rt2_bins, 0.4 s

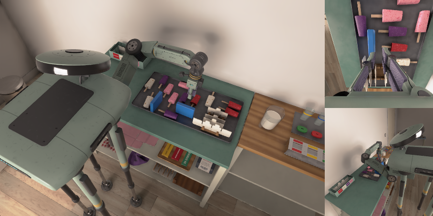R 539 -338 164, 0 4 -100, 100 2 0, 18. Base. Camera -288 -557 1124, 55 26 -79, 45 -89 2

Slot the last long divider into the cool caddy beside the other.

0 90 50 127 124 128 129 217 128 128 128
